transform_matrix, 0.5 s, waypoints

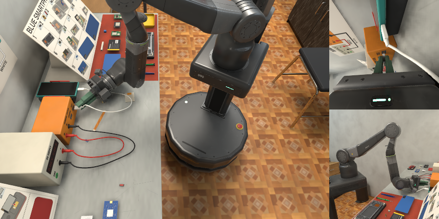R 536 -413 49, 95 -27 -18, -14 14 -98, 7. Base. Camera 799 92 751, -49 -26 -83, -49 87 2
matrix: -0.288 -0.144 0.947 0.536 -0.953 0.136 -0.270 -0.413 -0.090 -0.980 -0.176 0.049; gripper: 0.007
base: 0.000 0.000 0.000

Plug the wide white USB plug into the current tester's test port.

matrix: -0.291 -0.144 0.946 0.540 -0.952 0.136 -0.273 -0.422 -0.090 -0.980 -0.177 0.048; gripper: 0.000
